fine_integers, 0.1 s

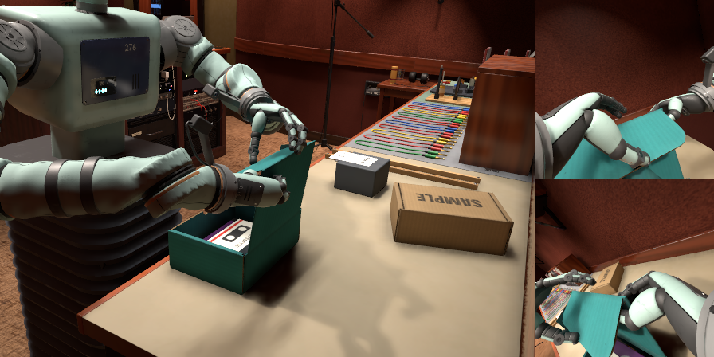R 556 -119 1015, -31 92 -25, 94 26 -20, 2, tips 13 26 104, 20 41 104, 4 42 104. L 530 -69 1047, 37 -61 -70, -89 -2 -45, 71, tips 13 4 104, 18 -80 105, 3 -80 105. Base. Camera 872 -694 1278, -46 81 -36, 86 50 4
55629,-11915,101516,-12602,-14066,-7223,233,1280,2642,10360,2031,4110,10415,433,4158,10417,52996,-6892,104699,18263,-21019,11420,7115,1271,378,10383,1771,-7996,10535,324,-7998,10538,0,0,0

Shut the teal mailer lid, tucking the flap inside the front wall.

54931,-11878,101410,-12437,-14538,-7692,0,1174,5589,8933,1692,3272,10034,421,3088,9817,52529,-6782,104720,18264,-21067,11447,6140,1228,-65,10484,1772,-7456,10534,324,-7453,10538,7,16,1
